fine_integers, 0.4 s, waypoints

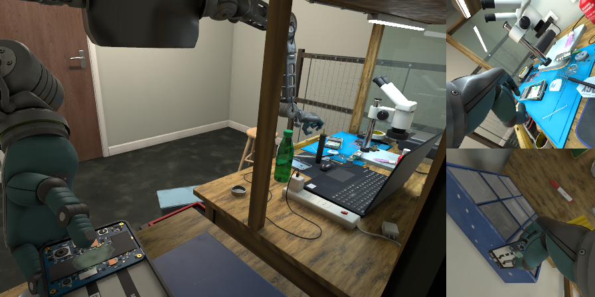R 738 -275 344, 93 36 -7, 3 -27 -96, 33, tips 15 23 124, 21 71 125, 4 70 125, -12 71 122. L 67 795 86, -13 49 -86, -30 -85 -44, 10, tips 18 -29 107, 18 -65 108, 7 -43 74, -10 -41 66. Base. Camera 937 -266 516, -79 48 -39, 51 86 4
73794,-27505,34364,-15717,7947,-11016,3288,1516,2262,12391,2055,7057,12546,423,7042,12506,-1228,7062,12161,6700,79467,8587,-26098,3653,2758,958,1779,-2946,10653,1787,-6490,10798,654,-4318,7396,-985,-4055,6569,0,0,0

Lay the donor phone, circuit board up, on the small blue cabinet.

68390,-28523,34912,-13247,10454,-10517,3306,1500,2275,12390,2040,7088,12554,427,7035,12501,-1226,7081,12165,6602,79419,8560,-26102,3656,2776,962,1771,-2957,10658,1833,-6452,10801,576,-4333,7368,-983,-4055,6579,6,4,-1
